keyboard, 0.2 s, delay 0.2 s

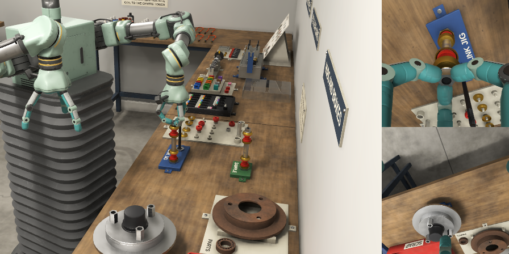R -356 493 1137, 0 100 0, 88 0 47, 142, tips 0 -82 147, 71 41 147, -71 41 147. L -38 622 1424, 0 100 0, -100 0 9, 12, tips 0 15 132, 11 -7 132, -11 -7 132. Base. Camera 776, 1 40 91, 100 -3 0

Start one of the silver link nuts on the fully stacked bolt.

L> a1 e13 x12
